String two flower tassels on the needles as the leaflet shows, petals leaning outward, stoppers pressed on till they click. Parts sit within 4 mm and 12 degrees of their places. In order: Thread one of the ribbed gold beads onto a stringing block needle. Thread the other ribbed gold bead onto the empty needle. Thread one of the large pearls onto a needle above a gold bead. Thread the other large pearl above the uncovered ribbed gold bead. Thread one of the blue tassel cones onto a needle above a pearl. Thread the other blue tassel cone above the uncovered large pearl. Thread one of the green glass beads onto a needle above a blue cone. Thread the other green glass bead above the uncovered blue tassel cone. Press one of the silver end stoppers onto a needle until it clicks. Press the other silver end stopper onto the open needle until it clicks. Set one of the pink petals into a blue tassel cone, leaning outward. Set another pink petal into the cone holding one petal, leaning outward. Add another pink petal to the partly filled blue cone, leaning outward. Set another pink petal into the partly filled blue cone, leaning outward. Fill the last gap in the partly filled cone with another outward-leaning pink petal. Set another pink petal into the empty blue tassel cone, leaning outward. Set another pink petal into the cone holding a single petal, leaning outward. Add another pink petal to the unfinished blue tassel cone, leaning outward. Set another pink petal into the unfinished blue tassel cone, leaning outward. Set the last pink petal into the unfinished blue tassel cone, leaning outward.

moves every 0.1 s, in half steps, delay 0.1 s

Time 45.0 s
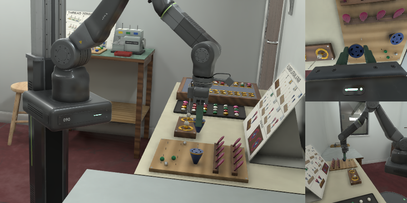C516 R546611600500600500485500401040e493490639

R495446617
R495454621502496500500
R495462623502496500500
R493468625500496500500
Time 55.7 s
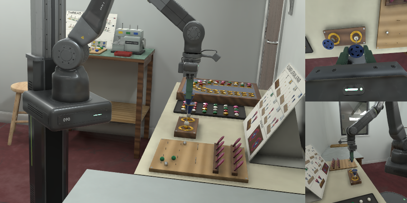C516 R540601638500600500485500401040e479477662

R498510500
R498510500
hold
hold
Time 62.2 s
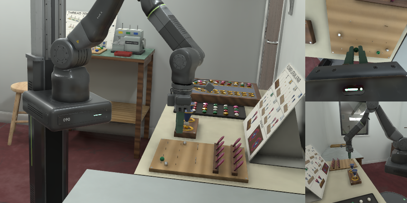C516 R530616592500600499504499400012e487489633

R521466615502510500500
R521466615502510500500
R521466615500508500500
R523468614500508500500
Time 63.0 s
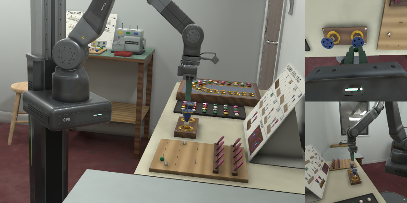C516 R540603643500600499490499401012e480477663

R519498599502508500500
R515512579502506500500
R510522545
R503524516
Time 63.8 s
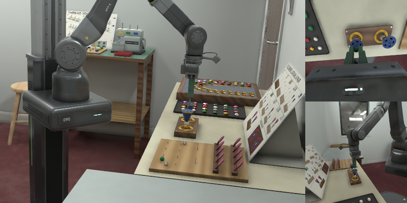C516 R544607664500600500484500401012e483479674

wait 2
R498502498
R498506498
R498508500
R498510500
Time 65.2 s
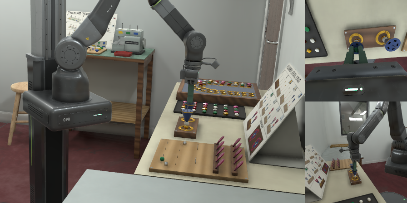C516 R544613664500600500484500401012e487481674

hold
hold
R498500500500500500510
hold
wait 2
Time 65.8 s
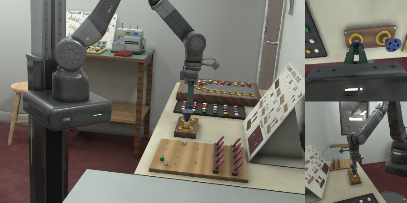C516 R544613664500600500484500401013e487482674

hold
R498498498
hold
hold
R498480500
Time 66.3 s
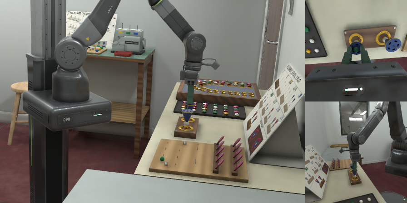C516 R544613664500600500484500401022e487482674

R497460494
R489452465500508500500
R477458430500516500500
R469478400500522500500
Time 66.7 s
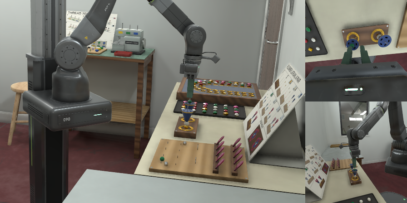C516 R542605658500600500480500402022e482478672

R465498385500526500500
R465510381500528500500
R463516381500528500500
R463522381498528500500
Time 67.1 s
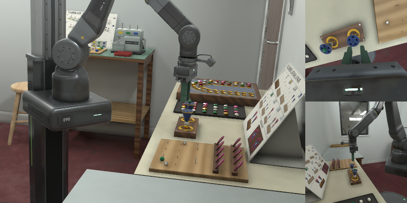C516 R534606630500600501458501409022e479477658

R463524379498528500500
R463526379498528500500
R463528381498528500500
R463528381498526500500
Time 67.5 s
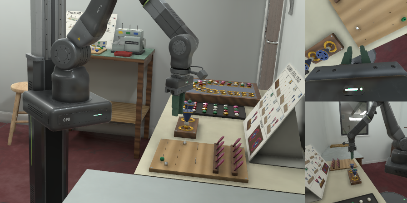C516 R527611607500600500442500419022e481480647

R463528381498526500500
R463528383500528500500
R466530387500528500500
R469538400498522500500
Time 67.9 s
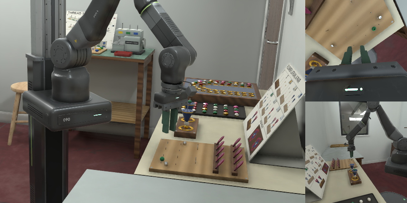C516 R519618578500600501425501434022e482489626

R475542422498518500500
R486538455498510500500
R494528482498504500500
R498514496
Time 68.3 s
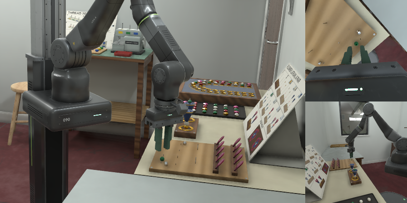C516 R515626567500600501419500441022e484496616

R498504500
hold
hold
R500506500
R502514500
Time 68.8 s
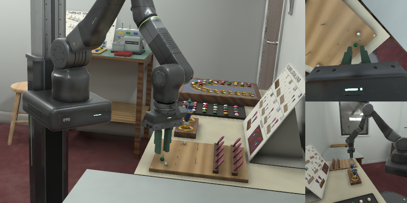C516 R515627566500600500419500441022e485496616

R502522500
R500526500
R500520500
R498512502
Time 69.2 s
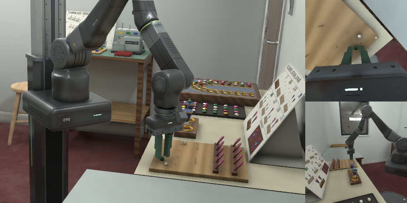C516 R516632566500600500419500441022e487500614

R498504502
hold
R498498500500500500478
hold
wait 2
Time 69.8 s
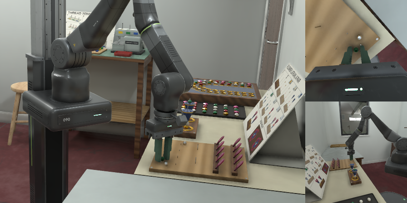C516 R516633566500600500419500441022e487500614

hold
hold
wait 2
R500480502
R503460510500498500500
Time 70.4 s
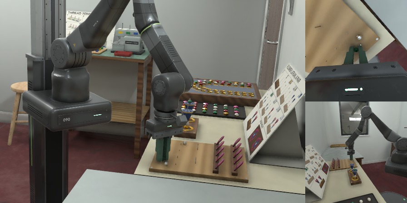C516 R516632566500600500419500441013e487499614

R512442541500488500500
R523434574500476500500
R531440600500470500500
R536452611500466500500
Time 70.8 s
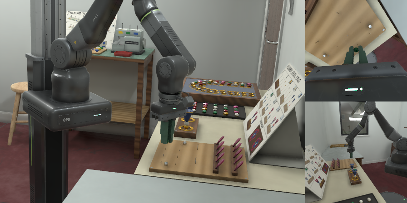C516 R520620577500600500427500432013e484492623

R537460615500464500500
R537462617502464500500
R537462617502464500500
R537462617502462500500
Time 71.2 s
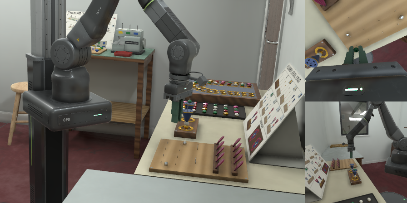C516 R528611603500600499448499415013e483483640

R537462617502462500500
R539464615502464500500
R534478603502468500500
R528494586502472500500
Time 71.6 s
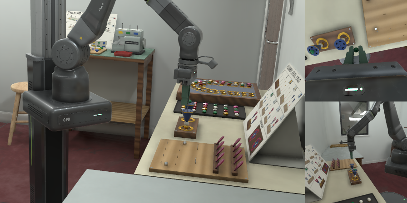C516 R537604631500600500476500403013e480478658

R517512553502484500500
R506522522500494498500
R500516504
hold
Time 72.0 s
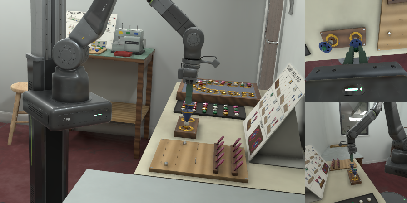C516 R540607638500600500484500401013e483479661

hold
hold
R498500500
R498502500
R498504500
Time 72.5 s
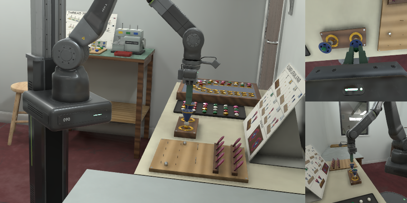C516 R540607638500600500484500401013e483479661

R498508500
R496510500
R496510500
R498510500
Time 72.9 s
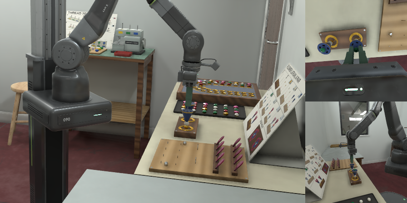C516 R540609638500600500484500401013e484480661

R498510500
R498510500
R498510500
R498510500
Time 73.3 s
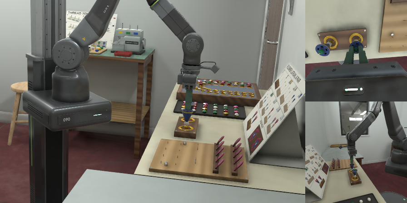C516 R540612638500600500484500401013e486481661

R498506500
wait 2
R498498500500500500510
R498498500500500500508
hold
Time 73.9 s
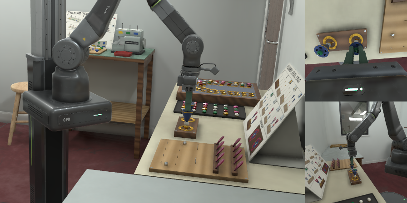C516 R540613638500600500484500401013e487482661

hold
hold
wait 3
R498484500
R498468496500498500500
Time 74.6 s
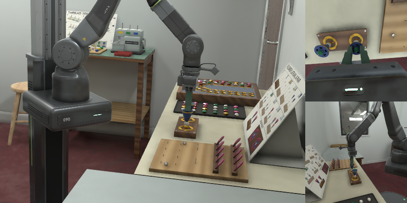C516 R540613638500600500484500401021e486481661

R496464476500494500500
R491474451500490500500
R489504423500484500500
R489534405500480500500
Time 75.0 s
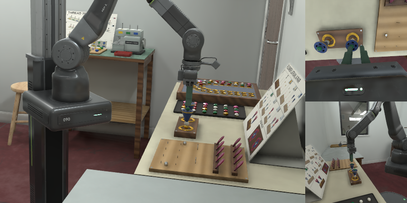C516 R539607633500600500488500401021e483479659

R489552399500478500500
R487556403500478500500
R489556419500482500500
R491554441498488500500
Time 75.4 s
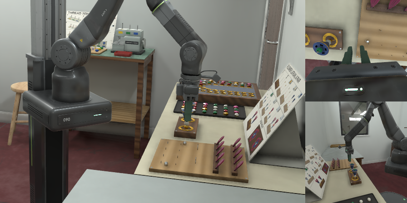C516 R537618609500600501506501400021e491488642

R493542468498494498500
R497528488
R498514498
hold
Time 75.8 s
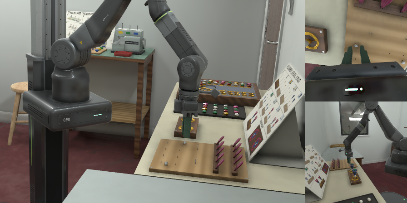C516 R536626603500600500510500401021e495492638

R498498502500498500500
hold
R498498500500500500500
R498500500
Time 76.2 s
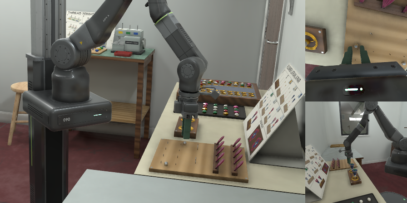C516 R536627603500600500511500401021e495493638

R498514500
R498528500
R498528500
R498520500
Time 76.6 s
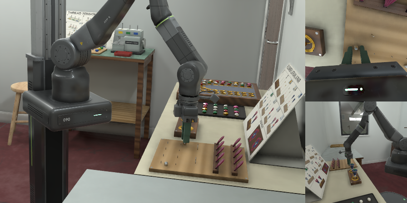C516 R536632603500600500511500401021e498496637

R498510500
hold
hold
R498498502500500500479
hold
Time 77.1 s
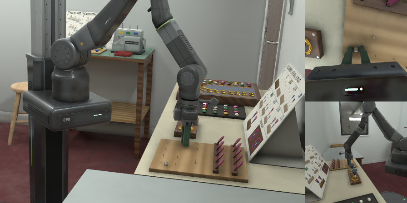C516 R536633603500600500511500401021e499497637

R498498500
hold
hold
hold
R498478502
